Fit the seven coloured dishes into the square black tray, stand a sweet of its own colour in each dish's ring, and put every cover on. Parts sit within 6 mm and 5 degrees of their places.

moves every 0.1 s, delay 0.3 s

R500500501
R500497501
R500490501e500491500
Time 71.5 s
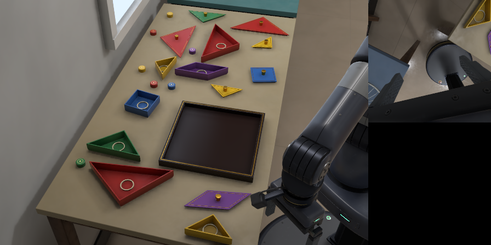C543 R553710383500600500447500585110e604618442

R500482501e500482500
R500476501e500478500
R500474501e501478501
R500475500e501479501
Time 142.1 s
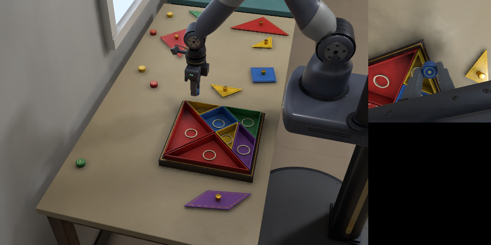C543 R507752553499600500529500596029e549621547

R527505464499499500500
R521508473
R512506485
hold
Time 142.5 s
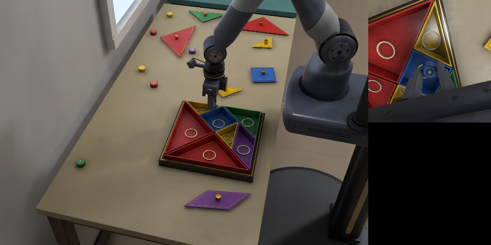C543 R520753535499600501527499596029e553616536

hold
R501500501
R501501501
R501505501
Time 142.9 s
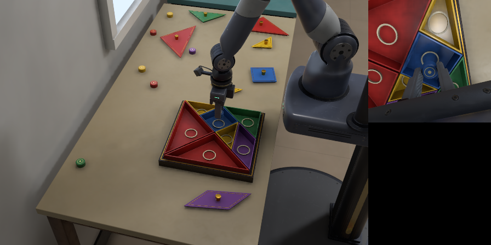C543 R525755529499600500527500596029e553616531

R500509501
R500513500
R500515500
R501515501
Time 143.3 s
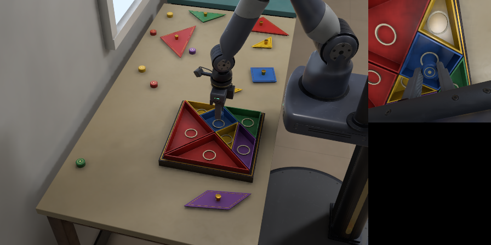C543 R525756530499600500527500596029e552617532

R501514501
R501510500
R500506500
hold
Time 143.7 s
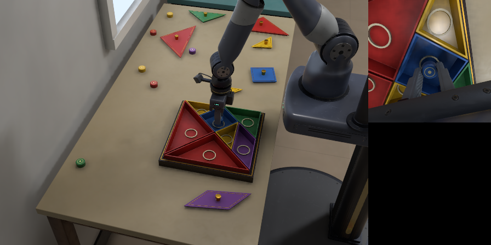C543 R525763530499600500527500596029e547621531

hold
hold
R501500500500500500508
hold
hold
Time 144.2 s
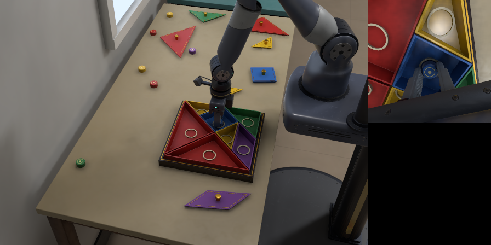C543 R525765530499600500527500596029e544624531

hold
R501492501
R501480501
R492471499
